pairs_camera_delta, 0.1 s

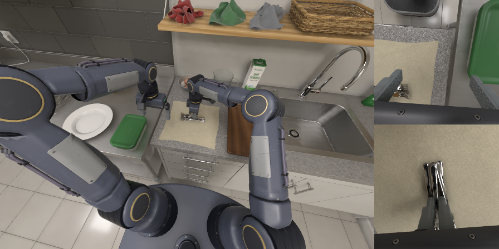R 43 -52 792, 0 59 81, -19 79 -58, 6. L -144 -44 627, 0 59 81, -98 -17 12, 110. Base. Head 11 54. Camera 636, 0 -59 -81

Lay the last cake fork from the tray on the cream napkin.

R: rotation rx=+0.1 ry=-0.1 rz=+0.0 grip=+15 | L: position x=+0 y=+0 z=+0 | base forward=+0 left=+0 turn_left=+0.0
